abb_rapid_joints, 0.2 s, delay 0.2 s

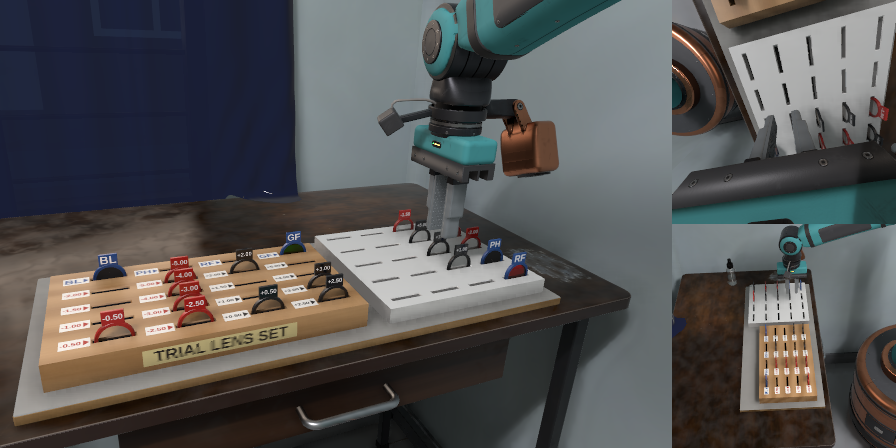R joints 8 -4 115 1 69 81, 593 -74 104, 0 1 -100, 100 1 0, 22. Camera 68 317 338, 85 -39 -35, -40 -92 4
MoveAbsJ [8.2,-3.6,114.9,0.6,68.7,80.9], vmax, fine, tool0;
g_MoveTo 22.1;

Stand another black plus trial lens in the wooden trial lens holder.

MoveAbsJ [12.2,-1.9,114.4,0.0,67.2,77.1], vmax, fine, tool0;
